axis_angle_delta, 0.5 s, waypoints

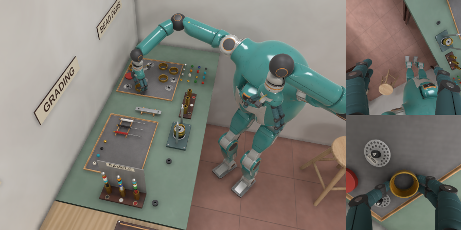R 434 -575 23, 0 0 -100, 2 100 0, 51, tips 0 -34 145, 12 35 147, -12 34 146. L 431 218 444, 0 0 -100, 0 -100 0, 126, tips 0 75 145, 12 -74 147, -12 -74 147. Base. Camera 1127 515 1222, -44 -49 -75, -76 65 2

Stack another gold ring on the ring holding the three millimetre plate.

right position: 0.5 4.3 6.6; gripper: 3.7; thumb: 0.0 1.3 -0.3; index: 0.0 -1.1 -0.2; middle: 0.0 -1.0 -0.2
left position: 0.0 0.0 0.0
